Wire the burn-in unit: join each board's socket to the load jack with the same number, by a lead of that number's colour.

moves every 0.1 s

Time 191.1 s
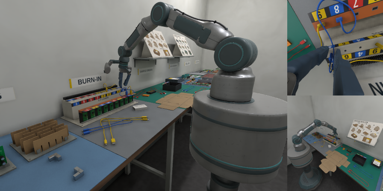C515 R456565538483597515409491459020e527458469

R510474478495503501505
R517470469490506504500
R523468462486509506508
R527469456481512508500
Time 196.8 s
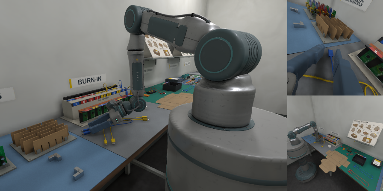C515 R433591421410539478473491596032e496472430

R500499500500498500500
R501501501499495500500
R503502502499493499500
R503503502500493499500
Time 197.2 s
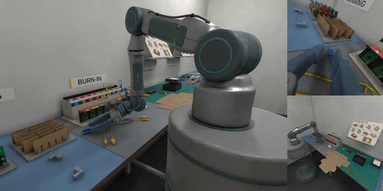C515 R433592422412539473467492594032e498472432

R502504500
R500505498
R500505498
R500504499
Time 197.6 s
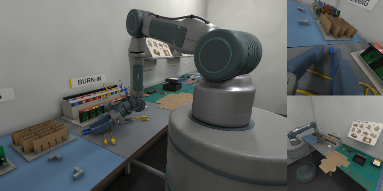C515 R434594422413539470464492593032e498475433

R501504499
R500499499
hold
hold
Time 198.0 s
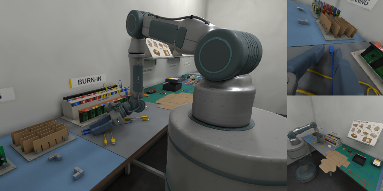C515 R434594422413539470464492593032e498475433

hold
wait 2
R494499497
R488498495501500501500
R485499494
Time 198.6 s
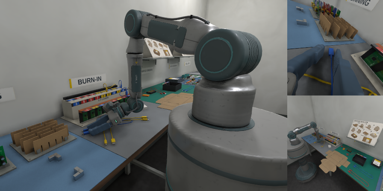C515 R431594421413539470464491593032e496475432

R486499495
R490499496
R494499496
R498499497
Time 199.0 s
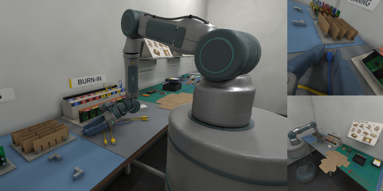C515 R427594420413539470464491593032e493475430

R501499496
hold
hold
hold
R500499498500500500469
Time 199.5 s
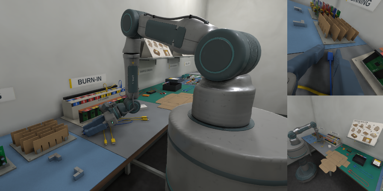C515 R427594419413539470464491593032e493475429

hold
hold
hold
R501499499
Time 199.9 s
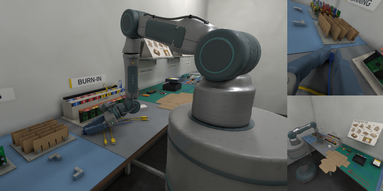C515 R427594419413539470464491593015e493475429

hold
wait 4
R500496499
R501491499500499500500
R502481499501498500500
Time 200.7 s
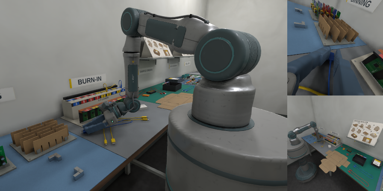C515 R427592419413539469463491593015e493474429

R503471499501496501500
R506458498503491501500
R509448498505487501500
R513439498509482500500
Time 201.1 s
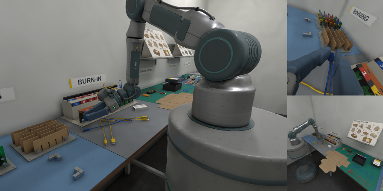C515 R430574419418540460451486586015e499460426

R516434497513477499500
R518432497518475498500
R518432498522474497500
R518431498525474496500
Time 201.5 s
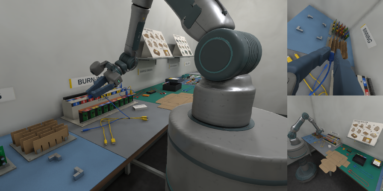C515 R438546418436556447424468557015e511435412

R518431500528474495500
R518431501531476494500
R516431502534478494500
R513430503535480495500
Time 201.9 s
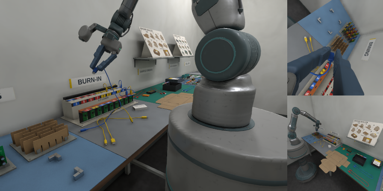C515 R445518418458582461410459511015e525415388

R510429504535482495500
R507428504536484496500
R504427505536486497500
R504427504534488499500
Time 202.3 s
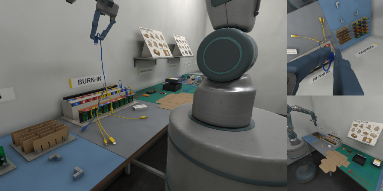C515 R448488420467594500410469471015e540406366

R503430505532490500500
R503438504528492501500
R502449503523494501500
R502465502516496502500
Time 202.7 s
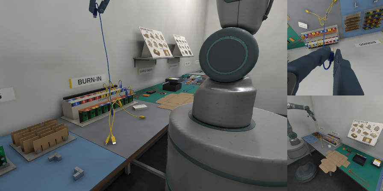C515 R449464422464588531414482451015e553405355

R501478501510498501500
R501489501
hold
hold
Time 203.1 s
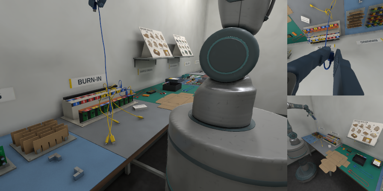C515 R449460422463586536415485450015e555405354

hold
hold
hold
R502500499
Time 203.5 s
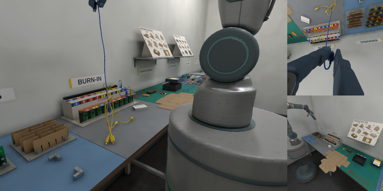C515 R449461422463586536415485450015e556405354

hold
hold
hold
hold
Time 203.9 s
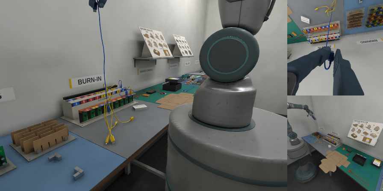C515 R449461422463586536415485450015e556405354

hold
hold
hold
R501493500
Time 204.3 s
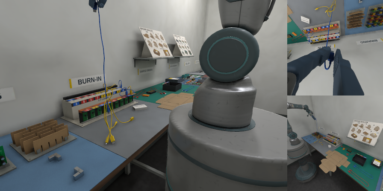C515 R449461422463586536415485450015e556405354

R501486500
R502476499
R502470499
R501466499
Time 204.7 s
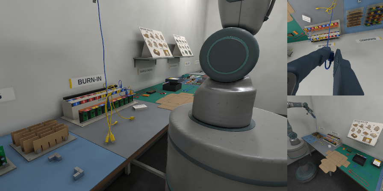C515 R449451422463586536415485450015e556405354

R501467500
R501474500
R501481499
R501490499
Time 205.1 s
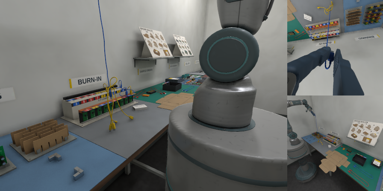C515 R449441422463586535415485450015e554405355

hold
hold
hold
hold
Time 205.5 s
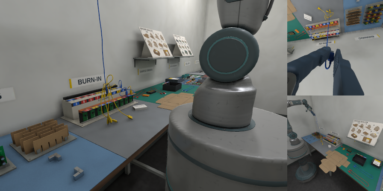C515 R449441422463586536415485450015e554405355

hold
hold
hold
hold
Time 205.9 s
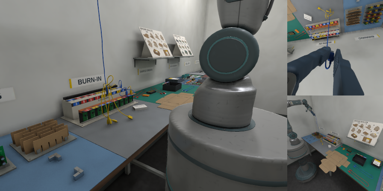C515 R449441422463586536415485450015e554405355

hold
hold
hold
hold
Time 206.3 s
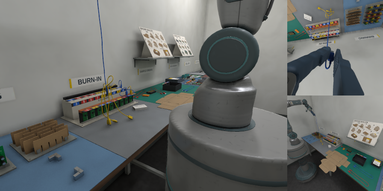C515 R449441422463586536415485450015e554405355

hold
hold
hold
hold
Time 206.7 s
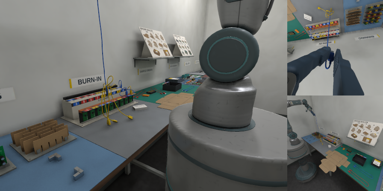C515 R449441422463586536415485450015e554405355

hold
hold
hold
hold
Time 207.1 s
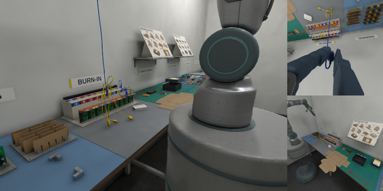C515 R449441422463586536415485450015e554405355

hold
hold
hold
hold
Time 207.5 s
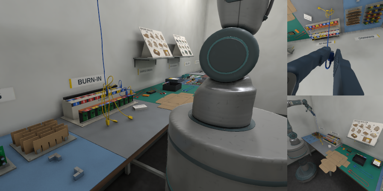C515 R449441422463586536415485450015e554405355

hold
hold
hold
R505499500
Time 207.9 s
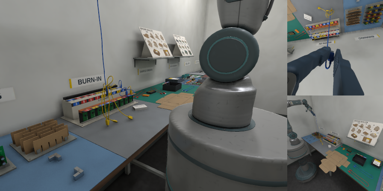C515 R449441422463586536415485450015e554405355

R510500500
R518502500499500499500
R526504500499500498500
R533508501498499497500
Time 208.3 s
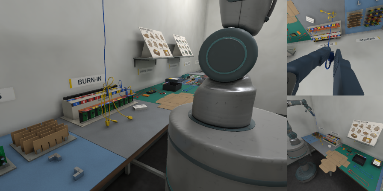C515 R457443423464587534415485449015e558405352

R539511501497500497500
R541514501497500497500
R541517501498500497500
R540521501498500496500
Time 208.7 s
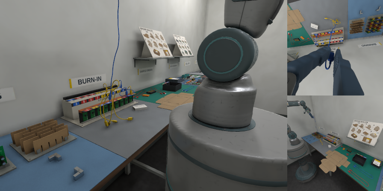C515 R474450424467589531415486449015e566406345

R538524501497500496500
R536527501497501497500
R535528501498501497500
R533530501498500497500
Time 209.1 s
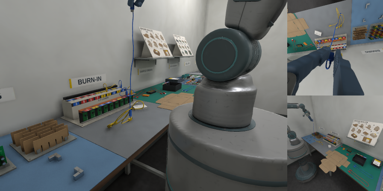C515 R489462425471592527414488450015e570407337

R531532501498500497500
R528534501498501497500
R527535500498501497500
R526536500498500497500
